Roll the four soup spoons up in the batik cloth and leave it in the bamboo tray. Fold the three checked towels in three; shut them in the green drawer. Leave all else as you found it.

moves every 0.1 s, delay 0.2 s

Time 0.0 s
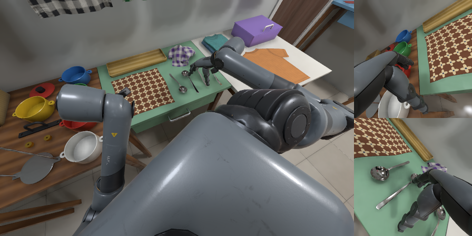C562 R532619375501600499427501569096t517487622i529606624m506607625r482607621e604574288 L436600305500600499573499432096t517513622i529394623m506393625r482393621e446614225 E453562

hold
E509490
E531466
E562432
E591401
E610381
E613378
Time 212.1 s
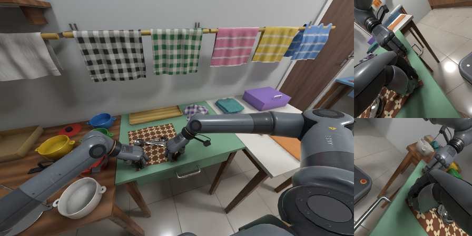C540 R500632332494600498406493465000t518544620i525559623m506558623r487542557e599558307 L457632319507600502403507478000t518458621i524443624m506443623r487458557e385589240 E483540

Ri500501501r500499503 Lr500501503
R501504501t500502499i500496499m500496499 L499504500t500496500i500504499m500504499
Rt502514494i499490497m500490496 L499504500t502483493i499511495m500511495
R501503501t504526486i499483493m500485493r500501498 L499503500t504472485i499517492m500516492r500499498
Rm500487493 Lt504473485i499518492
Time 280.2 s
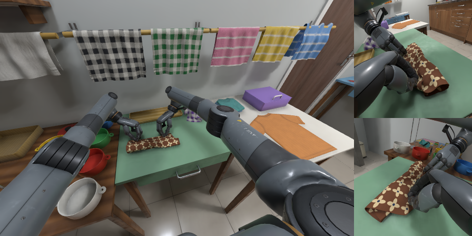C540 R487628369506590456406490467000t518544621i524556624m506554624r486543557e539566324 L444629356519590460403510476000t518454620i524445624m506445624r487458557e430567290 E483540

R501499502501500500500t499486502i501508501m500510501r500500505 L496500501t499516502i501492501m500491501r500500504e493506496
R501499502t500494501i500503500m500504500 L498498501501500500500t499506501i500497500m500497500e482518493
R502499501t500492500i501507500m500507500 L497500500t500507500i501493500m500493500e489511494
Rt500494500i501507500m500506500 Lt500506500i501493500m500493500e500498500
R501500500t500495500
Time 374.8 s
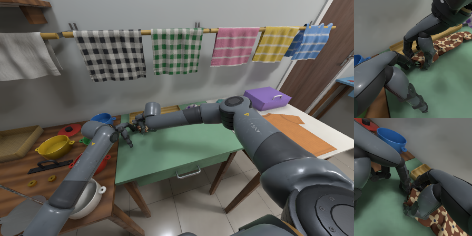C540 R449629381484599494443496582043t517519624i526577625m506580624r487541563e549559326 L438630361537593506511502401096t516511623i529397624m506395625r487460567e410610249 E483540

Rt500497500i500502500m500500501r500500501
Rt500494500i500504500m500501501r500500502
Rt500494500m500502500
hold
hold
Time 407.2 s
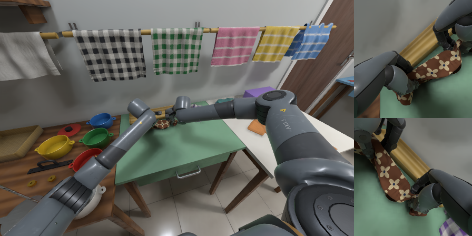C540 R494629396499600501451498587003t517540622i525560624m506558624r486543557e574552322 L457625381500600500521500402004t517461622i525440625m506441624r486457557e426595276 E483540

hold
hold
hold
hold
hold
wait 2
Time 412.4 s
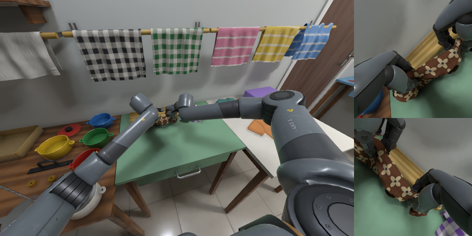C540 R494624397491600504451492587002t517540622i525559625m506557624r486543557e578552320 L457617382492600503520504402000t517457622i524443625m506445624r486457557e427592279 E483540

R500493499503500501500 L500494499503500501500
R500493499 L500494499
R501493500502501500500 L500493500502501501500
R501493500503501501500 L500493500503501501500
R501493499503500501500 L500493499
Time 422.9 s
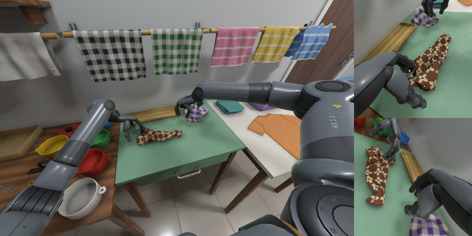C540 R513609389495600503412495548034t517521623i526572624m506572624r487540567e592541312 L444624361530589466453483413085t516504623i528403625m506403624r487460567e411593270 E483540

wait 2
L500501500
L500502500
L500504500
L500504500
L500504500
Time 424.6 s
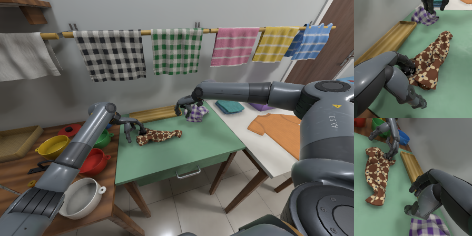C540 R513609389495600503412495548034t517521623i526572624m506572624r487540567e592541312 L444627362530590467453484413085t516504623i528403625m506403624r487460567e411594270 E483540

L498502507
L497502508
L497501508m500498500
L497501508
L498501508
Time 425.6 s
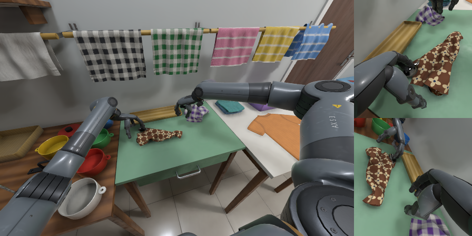C540 R513609389495600503412495548034t517521623i526572624m506572624r487540567e592541312 L442627369530589466453483413085t517504623i528403625m506402625r487460567e415587277 E483540

L499500503
hold
hold
L500499500
hold
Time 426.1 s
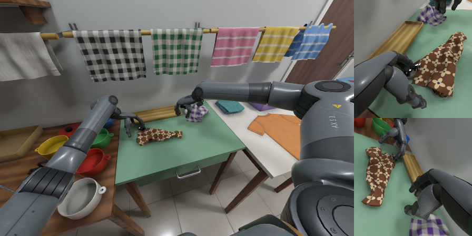C540 R513609389495600503412495548034t517521623i526572624m506572624r487540567e592541312 L441627371530589466453483413085t517504623i528403625m506403624r487460567e417585279 E483540

hold
hold
L500496500
L500491500t500499500
L500485500
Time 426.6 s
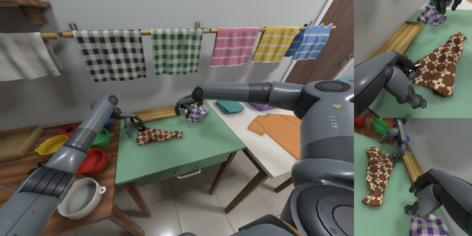C540 R513609389495600502412495548034t517521623i526572624m506572624r487540567e592541312 L441627371530589466453483413085t517504623i528403625m506403624r487460567e417585279 E483540

L500483499502501501500t500497500i500503500m500504500
L501487498506504503500t500495500i500505500m500506500
L501492497509508504500t500493500i499507500m500508501
L502494496510509504500
L502495496511509505500t500494500i499507500m500507500
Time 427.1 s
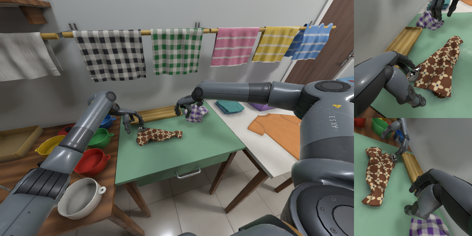C540 R513609389495600502412495548034t517521623i526572624m506572624r487540567e592541312 L441620371526592471450487414076t517499624i528407625m506407624r487460567e415585278 E483540

L503496494511509505500t500490500i499510500
L504496493511509505500t500488500i499507500m500507500e489508488
L504497493511509505500t500489500i499509500m500510500
L504498492511509505500t500490500i499507500m500512500
L504499492510509504500t500491500i499510500m500511500
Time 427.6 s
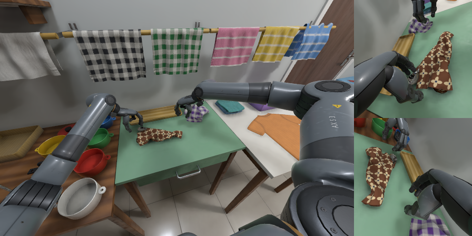C540 R513608389495600502412495548034t517521623i526572624m506572624r487540567e592541312 L442618369513598488437499423051t517486624i527419625m506418625r487460567e410589273 E483540

L504500493509508503500t500498500i500502500m500501500r500500499
L503500494507506503500t500501500i500502500m500501500r500499500
L502500496505504502500t500497500i500505500m500505500r500499500
L501500498m500505500r500500501
Lt500495500m500504500r500501500
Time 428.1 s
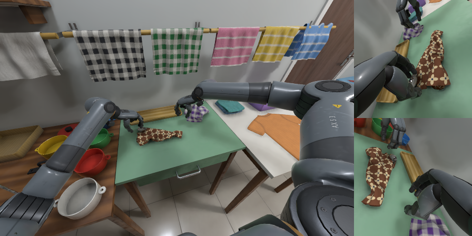C540 R513608389495600502412495548034t517521623i526572624m506572624r487540567e592541312 L444617366505600503426506433035t517479624i526428625m506428625r487459566e407593267 E483540

Lt501492498i500504499m500504499r500500499
Lt500499500i500501500m500501500r500500499
L501500500i500499500m500499500
L504503502500501500500r500500501
L507507505500502500500t500502500i500498500m500498500
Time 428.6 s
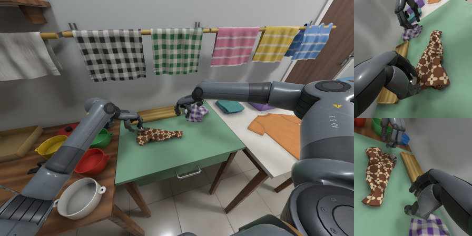C540 R513608389495600502412495548034t517521623i526572624m506572624r487540567e592541312 L444617366505600504426507433022t517472623i525434624m506434624r487459566e406594266 E483540

L510513509500504500500
L511517510500505501500t500502500i500498500m500498500
L509521507500504500500i500499500m500499500
L505523504500504500500
L502519501
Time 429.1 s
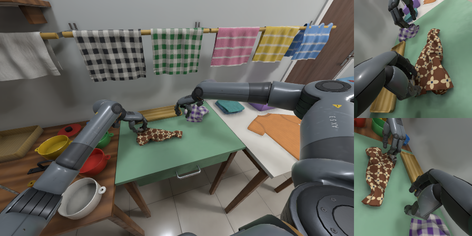C540 R513608389495600503412495548034t517521623i526572624m506572624r487540567e592541312 L448624369505600504422506438028t517475624i526431625m506431624r487459567e410593269 E483540

L500511501
L500507499
Lm500497502
hold
L499505500m500495503
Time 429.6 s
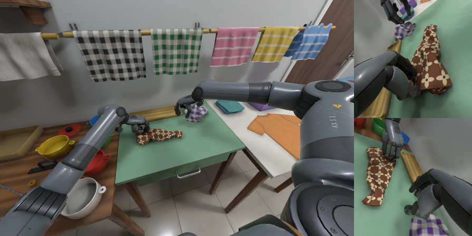C540 R513608389495600503412494548034t517521623i526572624m506572624r487540567e592541312 L449630370505600504420507440027t517476624i526431625m506434623r487459567e412595271 E483540

hold
Lm500494503
Lm500494503
Lm500493504
hold
Lm500492504
L500505500499500500500
L500504500499502500500m500491504
L500502499499504500500
L500501498500508499500m500491503
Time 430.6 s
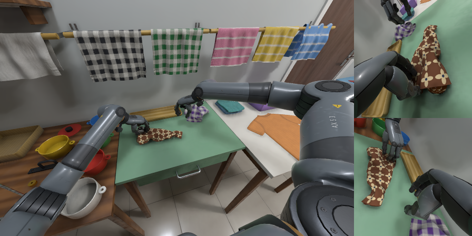C540 R513608389495600503412494548034t517521623i526572624m506572624r487540567e592541312 L449629371505600505420507440027t517476624i526431625m506433624r487459567e412595270 E483540

L501501497500510499500m500491502
L501504498500509499500
L501507498500507499500m500496501
L500508498499504500500m500498501
L500507499m500499501
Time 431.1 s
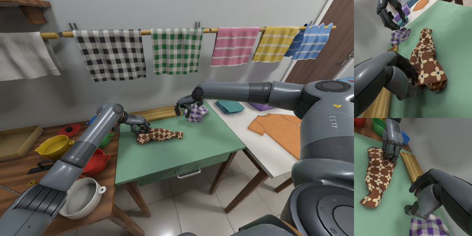C540 R513608389495600503412495548034t517521623i526572624m506572624r487540567e592541312 L449629370507600505413509452031t517476624i526431625m506427626r487459567e412593272 E483540

L501504500499501500500
Lm500501500
L500501500m500504498
Lm500504498
Lt500499500
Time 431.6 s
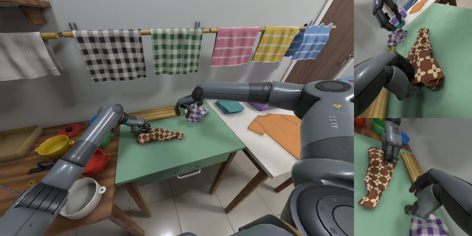C540 R513608389495600503412495548034t517521623i526572624m506572624r487540567e592541312 L450631369508600504411509455031t517476624i526431625m506426627r487459567e413593272 E483540

hold
Lm500501500
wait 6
Lt501499500
hold
hold
hold
hold
Lt500498500
hold
hold
hold
hold
hold
Lt501500500
hold
hold
hold
hold
hold
Lt500500499
hold
hold
hold
Lt500500501
L500502500
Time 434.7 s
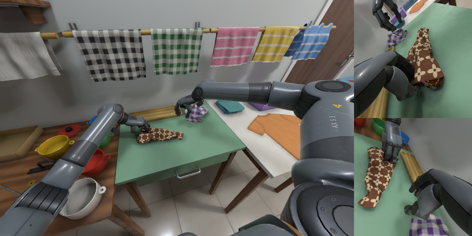C540 R513608389495600503412495548034t517521623i526572624m506572624r487540567e592541312 L450631369508600504411509455028t517475623i526431625m506431625r487459567e413593272 E483540

L500503500
hold
L500504500
hold
Lt500501501
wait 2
Lt500501500
hold
Lt500499500i500501500m500502500
L501505500t500496499
L502505501t501492498i500503499m500503498r500500498
L503504502t501484496i500506498m500506497r500500497
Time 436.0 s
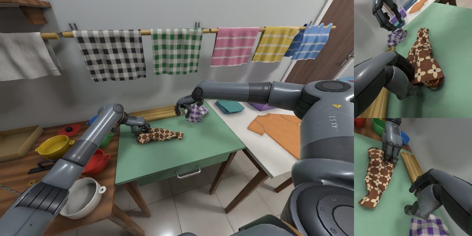C540 R513608389495600503412495548034t517521623i526572624m506572624r487540567e592541312 L450631369508600504411509455027t517475624i526431625m506431625r487459567e413593273 E483540

L503504502t502479494i499509498m500509497r500500497
L503503502m500506498r500500497
L503501501t501491497i500505499m500505499r500500497
L502502500i500504499m500504500r500500497
Lr500500497
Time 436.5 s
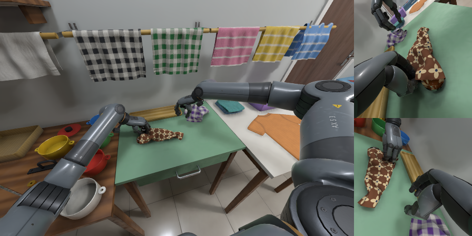C540 R513608389495600502412495548034t517521623i526572624m506572624r487540567e592541312 L451632370508600504411509455000t518455618i525440623m506441621r487459563e414593273 E483540

L500503500t500498500i500503500m500502500r500500497
Lt500500501i500502500m500501500
L500504500t500503502i500500501m500499501r500499498
Lt500505502r500499498
Lt500505502i500499501m500498501r500499499
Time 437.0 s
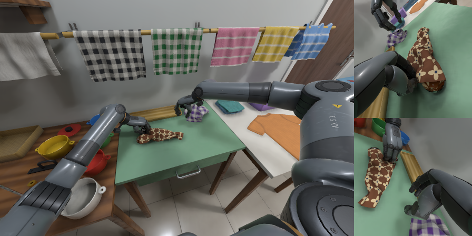C540 R513608389495600503412495548034t517521623i526572624m506572624r487540567e592541312 L451632370508600505411509455000t518455619i525441623m506442622r487459559e414593273 E483540

Lt500505502i500498501r500499501
Lt499506502i500497501m500498501r500500502
Lt499506502m500498501r500501503
Lt499506502r500501503
L500505500t500501501i500500501m500500501r500501503
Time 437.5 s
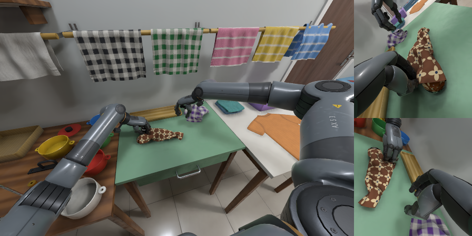C540 R513608389495600503412495548034t517521623i526572624m506572624r487540567e592541312 L452632370508600505411510455001t518458621i525441623m506441623r487458558e414593273 E483540

L501504501t501493498i500504499m500504499r500500501
L501504501t502484494i499509497m500509497r500499499
L501503501t502483493i499510497m500509496r500500497
Lr500500497
Lt502483493m500508497r500499497
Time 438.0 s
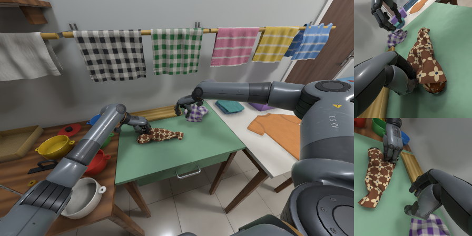C540 R513608389495600503412495548034t517521623i526572624m506572624r487540567e592541312 L452632371508600505411509455000t518457621i524442623m506444623r487459561e415592274 E483540

Lt502483492i499510496
Lt502482492i499511496m500508496
Lm500509496r500499499
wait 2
L500501499
L499498499
L499495499i499512496
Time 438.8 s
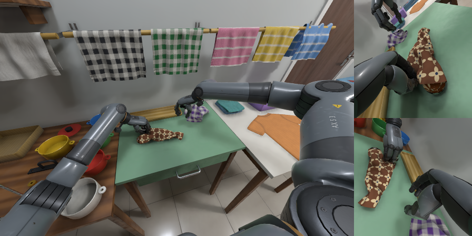C540 R513608389495600503412495548034t517521623i526572624m506572624r487540567e592541312 L452632371508600505411509455000t518457621i524443624m506445623r486457557e415592274 E483540

L500491499t502481492
L500489499
L499490499i499512495m500509495
L499493499t502480491i499513495m500510495
L500495499
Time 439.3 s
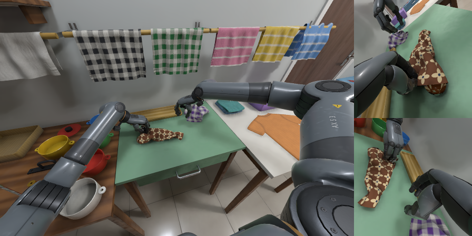C540 R513608389495600502412495548034t517521623i526572624m506572624r487540567e592541312 L452629370508600504411509455000t518456622i524443624m506445623r486457557e414592273 E483540

hold
hold
hold
hold
hold
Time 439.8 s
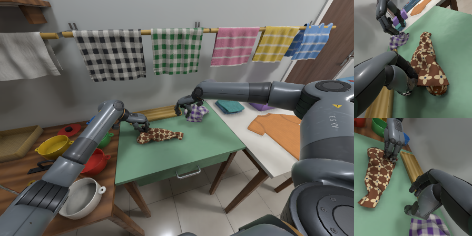C540 R513608389495600502412495548034t517521623i526572624m506572624r487540567e592541312 L452626370508600504411509455000t518456622i524443625m506445623r486457557e413591273 E483540

L499498499
L499495498
L498492498
L498490497
L498489497
L498490496
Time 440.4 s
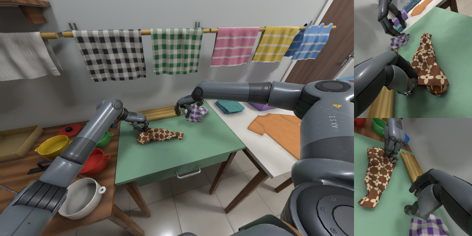C540 R513608389495600502412495548034t517521623i526572624m506572624r487540567e592541312 L451624369508600504411509455000t518456622i524443625m506445623r486457557e413591273 E483540

L498492497
L498495499
L499497500
hold
hold
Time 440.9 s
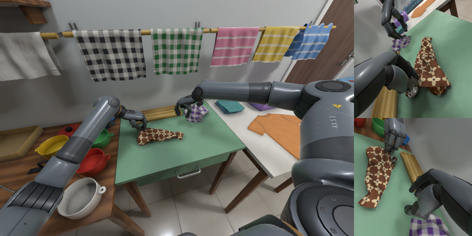C540 R513608389495600502412495548034t517521623i526572624m506572624r487540567e592541312 L450620368508600504411509455000t518456622i524443625m506445623r486457557e411590272 E483540

hold
L500496497500499500500
L501492494500498500500
L501487490500498500500
L501484487500497500500
L502484485500496500500
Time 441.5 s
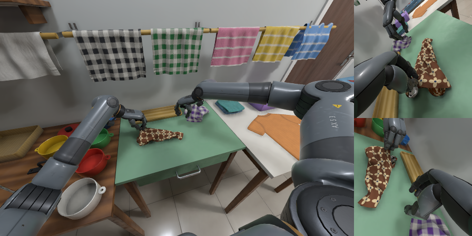C540 R513608389495600502412495548034t517521623i526572624m506572624r487540567e592541312 L450617366508600504412509453000t518456622i524443625m506445623r486457557e410591271 E483540

L503486483500496500500
L504489482499496500500
L506494480499496500500
L507496480499497501500
L508498480499497501500
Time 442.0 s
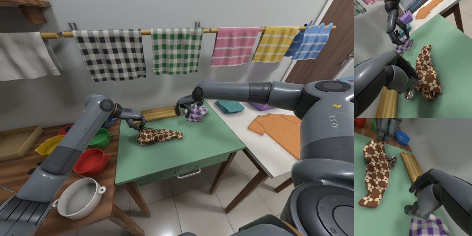C540 R513608389495600502412495548034t517521623i526572624m506572624r487540567e592541312 L452610357507600505416509447000t518456622i524443625m506445623r486457557e405594266 E483540

L509499480499497501500
L509499480499497501500
L509499481499497501500
L508499484
L506499488499499500500
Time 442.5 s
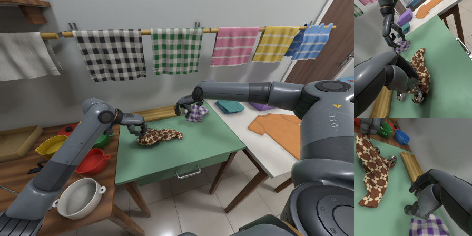C540 R513608389495600502412495548034t517521623i526572624m506572624r487540567e592541312 L457609346505600504419506442000t518456622i524443625m506445623r486457557e403598259 E483540

L504500492499499500500
L502500496
hold
hold
L500500500
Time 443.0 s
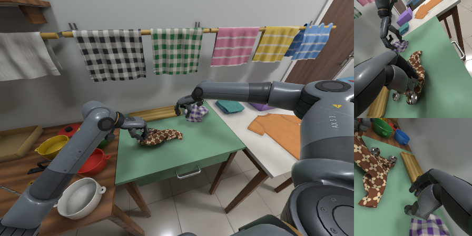C540 R513608389495600502412495548034t517521623i526572624m506572624r487540567e592541312 L459609341504600503420505440000t517456622i524443624m506445623r486457557e402600256 E483540

hold
L502500497500499500500
L505500494500498501500
L508500491499496501500
L510500488499495501500
L511500487499494502500
L511500487499494502500
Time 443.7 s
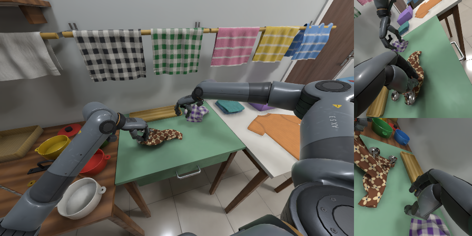C540 R513608389495600502412495548034t517521623i526572624m506572624r487540567e592541312 L461609339503600503422504438000t517456622i524443624m506445623r486457557e402600255 E483540

L511500487498495501500
L510500486498495501500
L510503487498494502500
L510506488498494502500
L509509489498495501500
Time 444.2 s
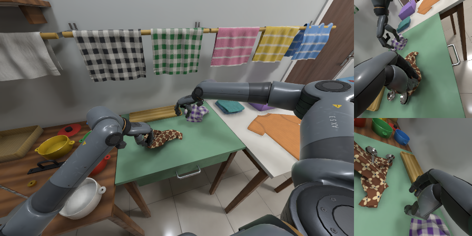C540 R513608389495600502412495548034t517521623i526572624m506572624r487540567e592541312 L467609332500600500429500430000t517456622i524443624m506445623r486457557e403603253 E483540

L508510490499496501500
L506511491499496501500
L505510493499497501500
L504508495499498501500
L502505497499498501500
